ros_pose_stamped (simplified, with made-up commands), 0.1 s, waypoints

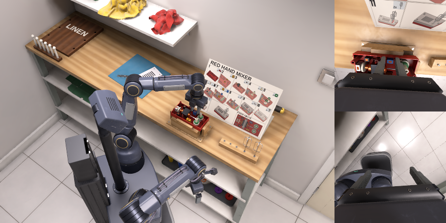R 296 -242 67, 0 0 -100, -1 -100 0, 110. L 456 168 106, 0 1 -100, 60 -80 -1, 27. Base. Camera 17 -838 1484, 17 60 -79, 95 -30 -2
right_pose: {position: {x: 0.2960, y: -0.2417, z: 0.0672}, orientation: {x: -1.000, y: 0.004, z: 0.000, w: 0.002}}
right_gripper: {position: 0.1100}
left_pose: {position: {x: 0.4561, y: 0.1679, z: 0.1063}, orientation: {x: -0.948, y: -0.318, z: -0.001, w: 0.006}}
left_gripper: {position: 0.0270}
base: {forward: 0.0000, left: 0.0000, turn_left: 0.000}

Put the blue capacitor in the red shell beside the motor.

right_pose: {position: {x: 0.2959, y: -0.2417, z: 0.0671}, orientation: {x: -1.000, y: 0.000, z: 0.000, w: 0.000}}
left_pose: {position: {x: 0.4561, y: 0.1676, z: 0.1065}, orientation: {x: -0.948, y: -0.318, z: -0.003, w: -0.001}}
left_gripper: {position: 0.0245}
base: {forward: 0.0001, left: -0.0001, turn_left: -0.001}
